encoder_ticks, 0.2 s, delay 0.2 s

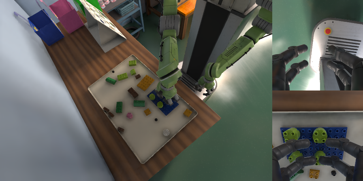R joints -44 7 46 53 127 136 82, 425 131 806, 0 -4 -100, -1 100 -4, 26, tips 18 -20 129, 18 22 130, -18 10 128, -18 -11 128. L joints -7 -47 6 104 160 73 -98, 124 193 559, 0 0 -100, 11 -99 0, 40, tips 18 28 146, 18 -28 146, -18 -28 146, -18 28 146. Torso joints 663. Base. Camera 640 332 1516, -15 -43 -89, -77 62 -17
1544,2131,2569,2647,3495,3597,2980,26,18,-20,129,18,22,130,-18,10,128,-18,-11,128,1973,1509,2114,3228,3866,2880,939,40,18,28,146,18,-28,146,-18,-28,146,-18,28,146,663,0,0,2048

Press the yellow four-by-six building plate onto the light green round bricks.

1638,1968,2682,2731,3469,3644,2808,56,18,-35,134,18,38,138,-18,35,134,-18,-34,134,1974,1509,2113,3227,3866,2879,938,40,18,28,146,18,-28,146,-18,-28,146,-18,28,146,663,0,0,2048
